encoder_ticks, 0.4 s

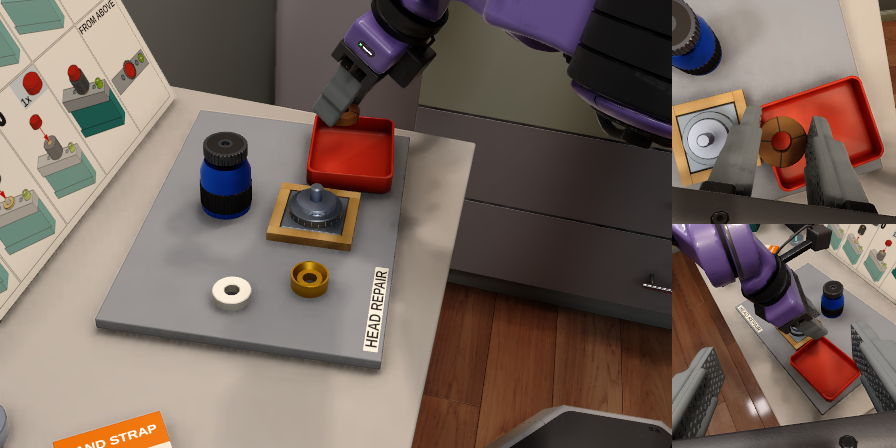R joints 142 74 68 143 98 43 1, 381 -63 310, 43 75 -50, 87 -49 2, 94. L joints 117 38 65 119 -81 -69 -100, 501 63 120, 43 -18 -88, -39 -92 -1, 34. Torso joints 728. Base. Camera 415 803 570, 8 -77 -64, -99 -16 6
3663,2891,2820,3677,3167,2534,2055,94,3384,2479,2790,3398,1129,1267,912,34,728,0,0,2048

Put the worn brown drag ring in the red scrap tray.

3662,2890,2819,3677,3166,2532,2056,94,3332,2396,2798,3368,1073,1310,915,0,728,0,0,2048
